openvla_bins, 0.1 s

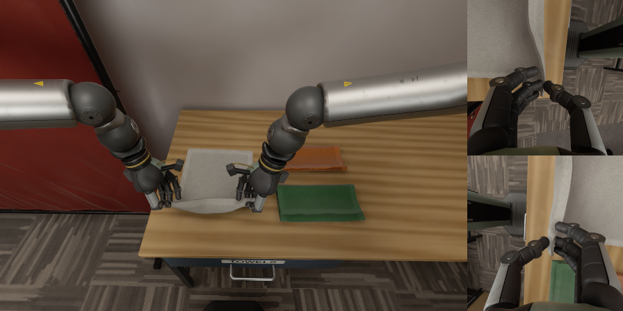R 42 133 568, -28 74 61, -14 -66 74, 0, tips 0 -2 140, 23 25 147, 0 16 143, -23 21 147. L -181 128 571, 24 75 61, -3 64 -77, 0, tips 0 5 142, 23 -19 147, 0 -10 146, -23 -17 147. Base. Head 0 49. Camera 1445, 0 -66 -75

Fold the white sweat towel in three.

129 122 136 124 130 128 1 128 128 128 128 128 128 128 128 128 128 128 128 128 121 137 126 128 128 0 128 128 128 128 128 128 128 128 128 128 128 128 128 128 128 128 128
